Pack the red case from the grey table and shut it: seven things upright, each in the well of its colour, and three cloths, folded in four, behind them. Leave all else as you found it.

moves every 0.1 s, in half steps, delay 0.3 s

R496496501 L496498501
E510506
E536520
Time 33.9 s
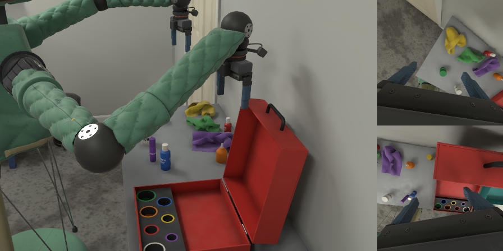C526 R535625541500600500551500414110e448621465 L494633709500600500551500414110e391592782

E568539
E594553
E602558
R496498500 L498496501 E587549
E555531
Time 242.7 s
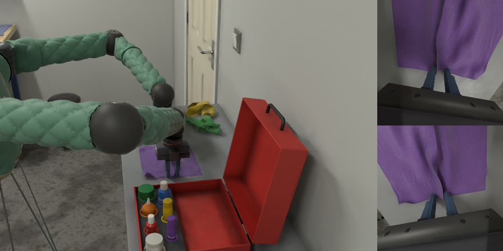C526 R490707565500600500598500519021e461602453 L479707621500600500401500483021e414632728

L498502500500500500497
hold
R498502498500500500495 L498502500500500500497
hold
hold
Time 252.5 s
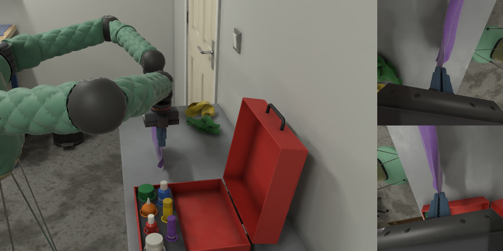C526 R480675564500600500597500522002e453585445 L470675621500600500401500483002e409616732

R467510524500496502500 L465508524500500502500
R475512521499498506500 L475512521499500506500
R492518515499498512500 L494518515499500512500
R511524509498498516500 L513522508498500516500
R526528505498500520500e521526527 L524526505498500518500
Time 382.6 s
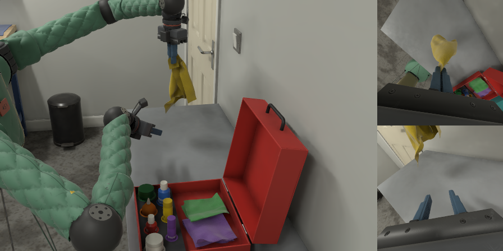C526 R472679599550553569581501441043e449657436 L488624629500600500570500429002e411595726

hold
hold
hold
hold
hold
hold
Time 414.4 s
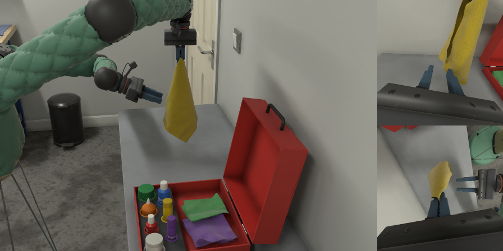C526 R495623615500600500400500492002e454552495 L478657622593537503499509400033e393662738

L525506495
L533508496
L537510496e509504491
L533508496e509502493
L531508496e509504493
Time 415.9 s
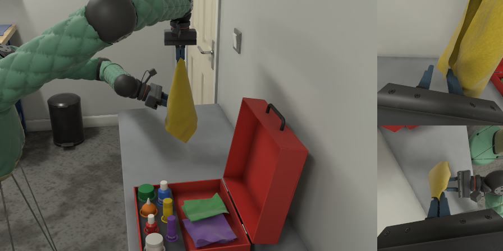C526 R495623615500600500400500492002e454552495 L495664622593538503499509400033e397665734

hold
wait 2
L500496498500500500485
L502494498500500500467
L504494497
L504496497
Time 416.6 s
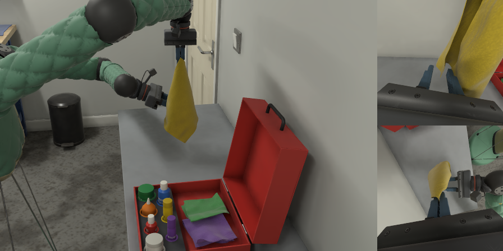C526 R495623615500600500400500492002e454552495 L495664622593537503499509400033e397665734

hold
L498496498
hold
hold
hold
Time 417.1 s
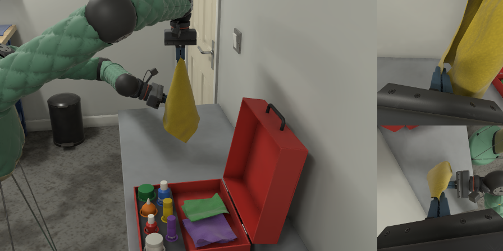C526 R495623615500600500400500492002e454552495 L496663622593538503499509400002e397665734

hold
hold
hold
hold
hold
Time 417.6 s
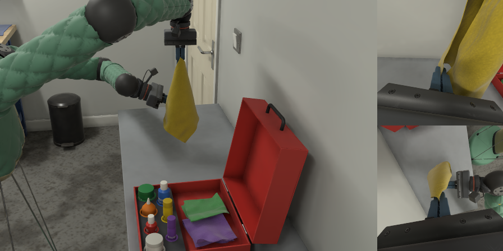C526 R495623615500600500400500492002e454552495 L496663622593538503499509400002e397665734

R498496496500498500500
R497496496500494500500 L496496498500502502500
R495498491500488500500 L494496499500506504500
R493498489500484500500 L492494501499510508500
R494498487500478500500 L492494501501512510500
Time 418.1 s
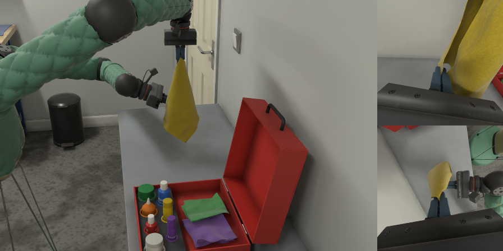C526 R495623615500600500400500491002e454552495 L496663622593538503499509400002e397665734

R492498485500470500500 L490494501501514512500e485472520
R490500483502466500500 L488494501501516512500
R490498481502466500500e511520489 L486492502500518514500
R490498481500464500500 L486492502500518516500
R490498483500464500500 L486490502498518516500
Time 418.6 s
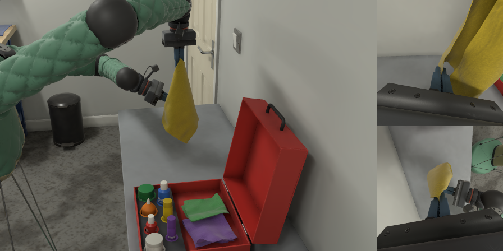C526 R494623612500600500404500471002e455554492 L495663623589545493489508401002e394661737

R490500483500464500500 L485492504498518514500
R490500483500464500500 L488494503500518514500
R490500481500464502500 L488492503500518514500
R490498481500464500500e509520493 L486492502500518514500
R488498480500464500500e507518491 L483492504502518514500
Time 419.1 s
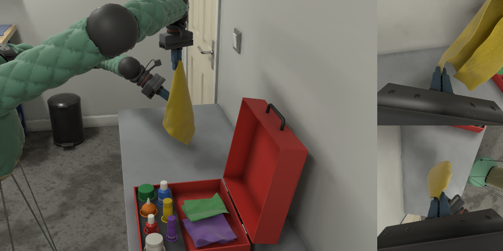C526 R492624608500600500419500441002e456558487 L491662624580556479472505404002e389653743

R486500480500464500500e509520491 L483490504502518514500
R489504478500464500500 L484490502504520515500
R489506476500464500500 L482490500506520515500
R487508476500464500500 L482488500508520513500
R485508474500464500500 L480488500510522513500
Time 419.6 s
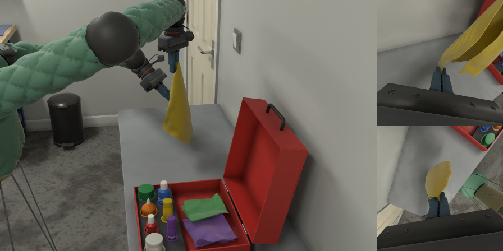C526 R489624604500600500442500418002e457561482 L488660626568566468456502410002e385647747

R483508474500464500500 L478488501510522513500
R483508474500464500500e506522485 L478488501512522514500
R483510474500464500500e506522485 L480488502513522512500
R485508474500464500500e506524485 L480488500511522511500
R485510474500464500500e508526485 L478488501510522513500
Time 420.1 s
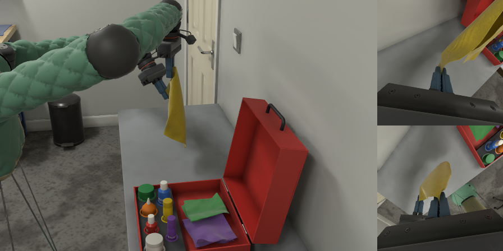C526 R486627598500600500473500404002e458566475 L483658626552577463439502420002e384641748

R485510474500464500500e506526485 L480488502512522514500
R485508474500464502500 L480488502512522514500
R485510476500464500500 L478488501513522512500
R485510476500466500500 L480486502513522512500
R483512474500464500500 L478488499513522512500
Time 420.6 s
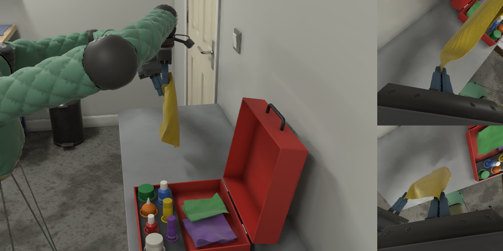C526 R482630592500600500505500400002e458570468 L478656627535586463424502435002e386636748

R485512476500464500500e504524484 L478486497513520510500e522482485
R485514476500464500500e504522484 L478486497515520508500
R485512476500466500500e504524484 L478486497517520506500
R483514476500464500500e504528484 L478486497517520506500
R483516476500464500500e502526482 L478488495517518506500
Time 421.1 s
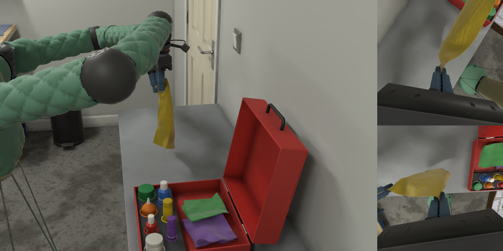C526 R479634586500600500537500407002e457576462 L472653628519593468413501451002e390631746

R483516476500464500500 L478486495517518506500
R483516476500464500500 L478486495517520506500
R483518476500462500500 L478486497517520506500
R485516476500464500500 L478486497517520506500
R485514478500466500500 L478486497515518506500
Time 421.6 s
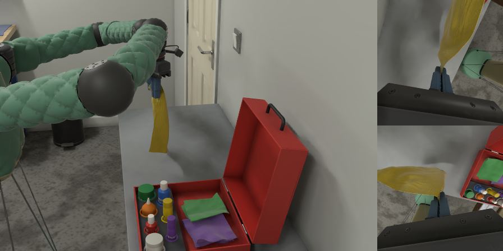C526 R475639580500600500565500424002e457580456 L467650628510597480406502467002e396626742

R483514478500466500500e500522484 L480486496516518504500
R484514480500468500500e499518488 L482486498516518504500
R488512482500472500500 L484488498514514504500
R490508487500478500500 L486490498510512503500
R493504491500486500500 L490492497506508503500
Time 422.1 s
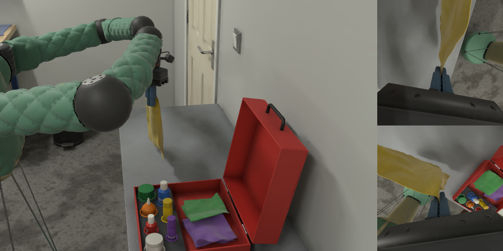C526 R471644574500600500586500448002e456586450 L462647627503600493401502484002e401621739

R495502493500492500500 L494494497504504502500
L496496500502502500500
hold
R496498500
hold
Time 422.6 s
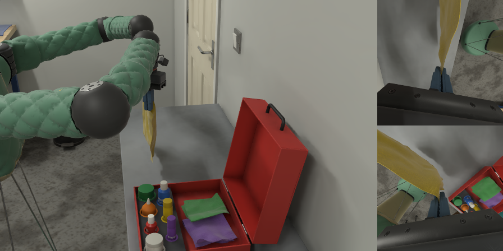C526 R470646572500600500592500462002e455589447 L460646627500600500400500491002e404618736

hold
hold
hold
hold
hold
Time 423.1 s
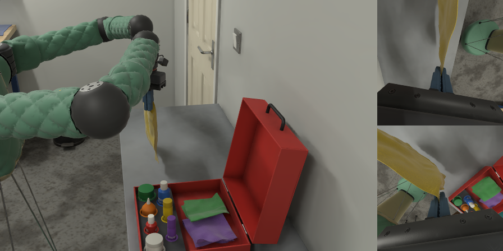C526 R470646572500600500592500462002e455589447 L460646627500600500400500492002e404618736

hold
hold
hold
hold
hold
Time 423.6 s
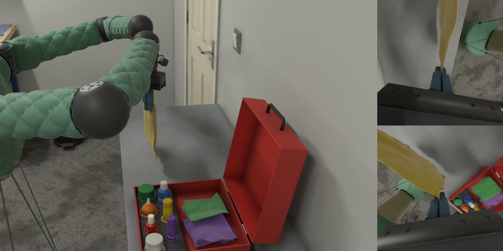C526 R470646572500600500592500462002e455589447 L460646627500600500400500492002e404618736

hold
hold
hold
hold
hold
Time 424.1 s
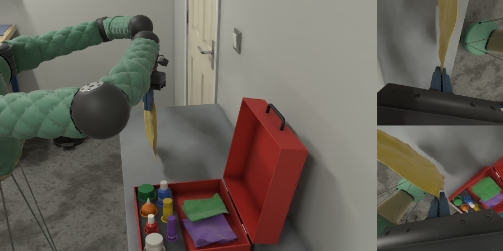C526 R470646572500600500592500462002e455589447 L460646627500600500400500492002e404618736

hold
hold
hold
R498500500 L498502498
R500506500 L500506498
R504514500 L502514500
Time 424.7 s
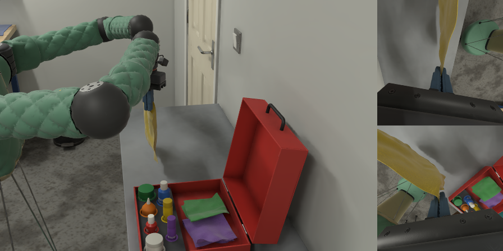C526 R470646572500600500592500462002e455589447 L460646627500600500400500492002e404618736

R506522499 L506522501
R510530499 L510532501
R514536502e511522509 L514536502
R524534503e512520514 L524534505
R536528504e514522516 L535528508
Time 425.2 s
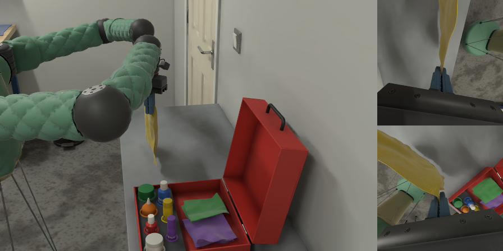C526 R471650572500600500592500462002e456591447 L461650627500600500400500492002e404620736

R542524505e514524516 L543524507
R544524505e516526520 L543524507
R544526505e515522522 L541524507
R539526507 L539526507
R537528507 L538530505
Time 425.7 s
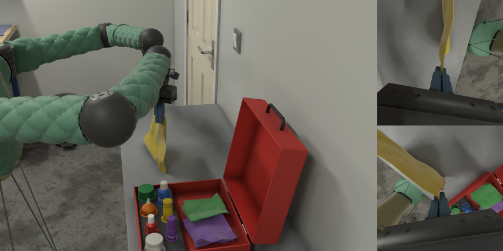C526 R480659573500600500592500462002e458595449 L470659629500600500400500492002e405625735

R535532506500502500500 L535530506
R536536504500504500500 L535534506
R536536504 L535536506e514516488
R535534506500502498500 L536536504
R535534506500502498500 L536532504
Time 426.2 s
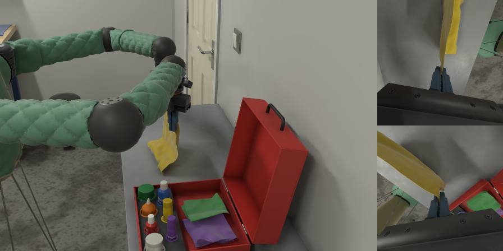C526 R491667575499600500592500461002e461600453 L481667631500600500400500492002e408629733

R535536506502504500500 L536534504
R534534504502504498500 L534534506
R526530503501502494500 L526530503501500494500
R514524502501498488500e506512513 L514526502503500488500
R498520500503498478500e500504500 L498520500505500478500
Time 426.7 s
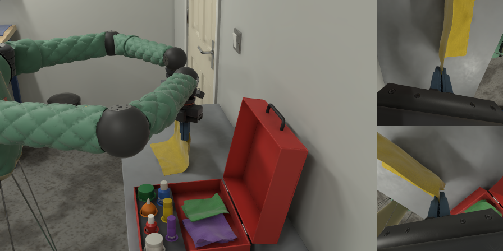C526 R501678577499600500591501458002e464605456 L491677633500600500400500492002e411633730

R486516496504496470500 L486516496506500470500
R480514496506496466500 L480512496506500466500
R480512496506496468500 L480514496506500468500e480508516
R480518496504496470500 L480518496506500470500
R480520496504494470500 L480518496504500470500
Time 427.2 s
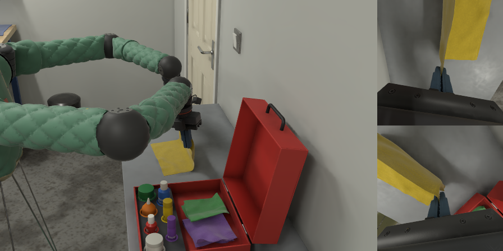C526 R502684577517599502590486459002e463607455 L492684633517599503402517492002e409636732

R478520495504494470500 L476522495503502472500
R474522495501494472500 L474522495505502472500
R472524495501496474500 L473522493505500474500
R472524495501496476500 L474524495505500474500
R476522495501494478500 L476522495505500478500
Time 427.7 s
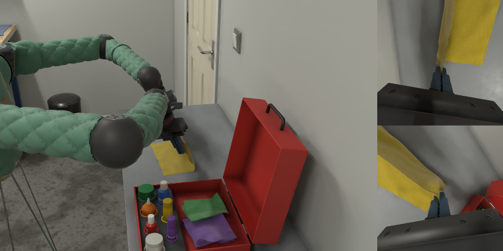C526 R497690576543590507585463462002e461609450 L487690632542590507410543493002e402639737

R480516498500496482500 L480516496502500482500
R486512496501498488500 L486510496501500488500
R490506499501498492500 L490506497501500492500
hold
hold
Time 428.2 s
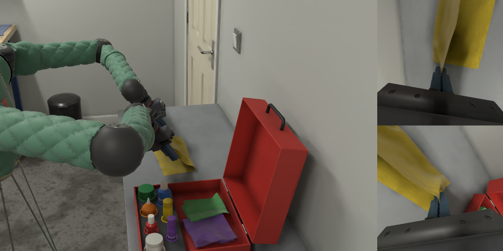C526 R491695575559580510578447465002e461613449 L482695631559580510420560495002e397645740

hold
hold
R498498496500498498500 L496498498500498498500
R499502494499496496500 L493502495500498496500
R497506492499494492500 L487506488501496494500
R495508487499490490500 L482508484501494490500
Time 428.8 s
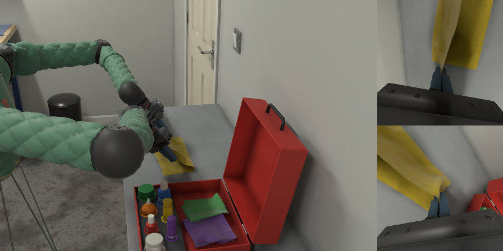C526 R491696575561579511577446466002e461615449 L481696631561579510421561495002e396646740

R496510485497488488500 L478510481503492488500
R496510485498486486500 L476510479504490486500
R494512485498486486500 L476512479502490486500
R492512485496486485500 L478514483499490488500e514522484
R489514489494486485500 L481514488499492488500
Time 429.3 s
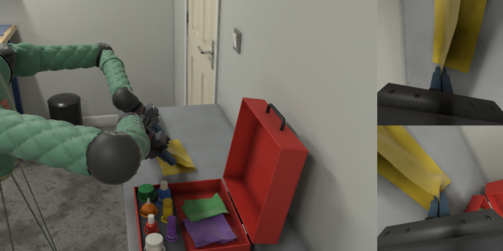C526 R490699573566574514574439473002e460616446 L477699628566574514426567492002e398650738

R487514492494488485500 L485512490500494486500
R489510495495490489500 L489510495501494490500
R492506497497494494500 L490506497501496494500
L494502497
R496498500498498498500
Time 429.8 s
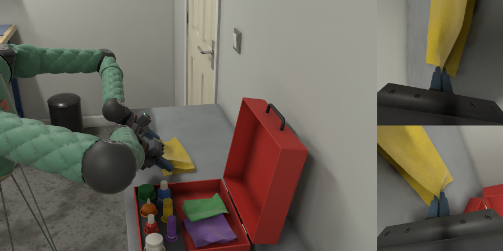C526 R488703570573566520568429484002e458619443 L472703624573566520436575487002e400656734

hold
R498498500500500500500
hold
R498496500500500500513 L498496500500500500513
R496492500 L496492500
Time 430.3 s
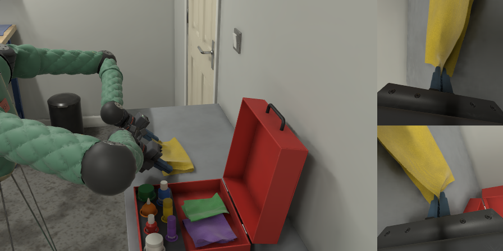C526 R488704569574564521567427487002e458620442 L472703624574565521437576486002e401658734

R494488499500500500518 L494488499500500498518
R488484497 L488484497
R481480494 L481482494
R473478493 L473478493
R469478492 L469476492
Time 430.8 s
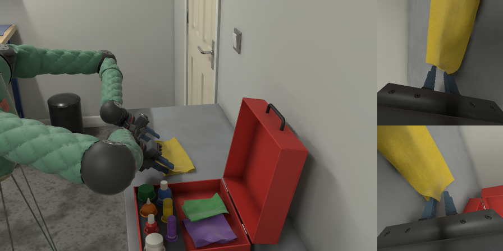C526 R487702569574565521567427487020e458620442 L471702624574564521437577486020e401657734

R470478494502502502500e498486498 L470476494498500502500
R478478497501506506500e502486502 L476480499496500503500
R487478504504510513500e503488506 L487482508493498507500
R493478511506516519500 L492482515489498511500
R499480512507518523500 L496482520486498514500
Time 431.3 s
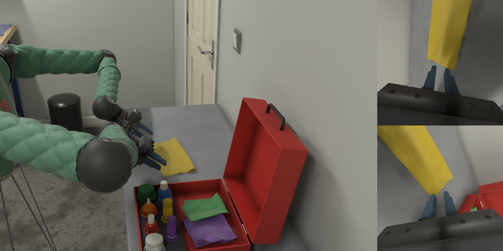C526 R480697567573565521568428486020e456617440 L465697622573565520437576486020e401657734

R500476514507518525500 L495480522486498514500
R500474514509520525500 L497478522486498514500
R498476516509520523500 L498480520484500512500
R498476514509520523500 L497480522484498512500
R498476516509520525503 L495480522486498514500e471476523
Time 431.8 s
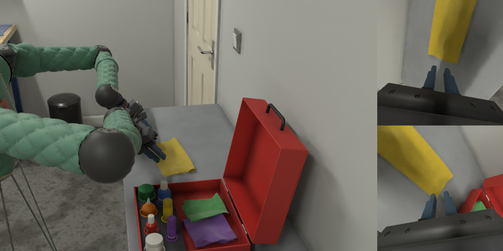C526 R480692570562577515577443471020e457613442 L463693627565574514429567477020e395653739

R498478516507520525500 L498480520486500514500
R502480516507520523506 L500478520484502514505
R504484519507522521500 L499482522484504514500
R504488521506524519506 L499480522484506514510
R505490523504526519500 L499482522484508514500
